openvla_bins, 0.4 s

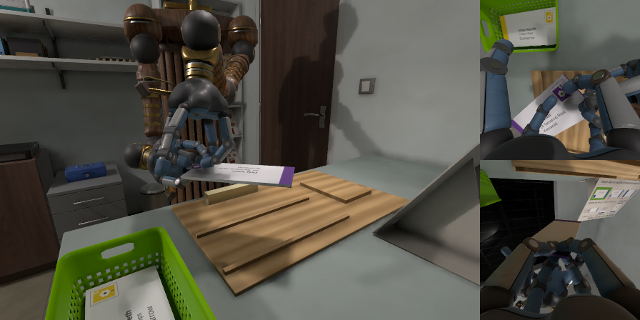R -88 14 561, 82 10 -56, 36 -85 38, 6, tips 0 -13 177, 11 -3 176, -1 12 177, -12 2 177. L -95 14 487, -5 100 1, -96 -5 27, 23, tips 0 21 163, 118 0 176, 1 -22 163, -118 0 176. Base. Camera 330, -2 -96 -26

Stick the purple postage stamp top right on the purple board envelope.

128 128 128 128 128 128 0 128 128 128 128 128 128 128 128 128 128 128 128 127 139 131 135 128 126 11 128 128 128 133 128 125 128 128 128 123 128 125 128 128 128
